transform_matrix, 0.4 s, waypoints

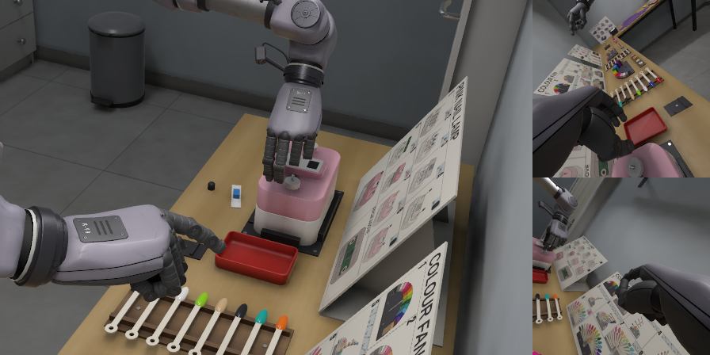R 329 -200 293, 35 33 -88, 64 60 48, 0, tips 32 78 95, 26 110 122, 5 41 64, -11 37 59, -27 36 54. L 313 279 159, 0 0 -100, -8 100 0, 32, tips 15 -23 124, 23 -70 125, 5 -70 125, -11 -40 66, -27 -38 60. Base. Camera 537 -690 759, -20 82 -53, 95 30 10
right matrix: -0.682 0.640 0.354 0.329 0.731 0.597 0.329 -0.200 -0.001 0.483 -0.876 0.293; gripper: 0.000; thumb: 0.032 0.078 0.095; index: 0.026 0.110 0.122; middle: 0.005 0.041 0.064; ring: -0.011 0.037 0.059; little: -0.027 0.036 0.054
left matrix: -0.996 -0.084 -0.002 0.313 -0.084 0.996 0.001 0.279 0.002 0.001 -1.000 0.159; gripper: 0.032; thumb: 0.015 -0.023 0.124; index: 0.023 -0.070 0.125; middle: 0.005 -0.070 0.125; ring: -0.011 -0.040 0.066; little: -0.027 -0.038 0.060
base: 0.000 0.000 0.000

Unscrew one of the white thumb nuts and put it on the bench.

right matrix: -0.682 0.640 0.354 0.329 0.732 0.598 0.327 -0.200 -0.002 0.482 -0.876 0.293; thumb: 0.032 0.079 0.095; index: 0.027 0.110 0.122; ring: -0.011 0.037 0.058
left matrix: -0.989 0.149 -0.007 0.330 0.149 0.989 0.001 0.442 0.007 0.000 -1.000 0.169; index: 0.022 -0.070 0.125
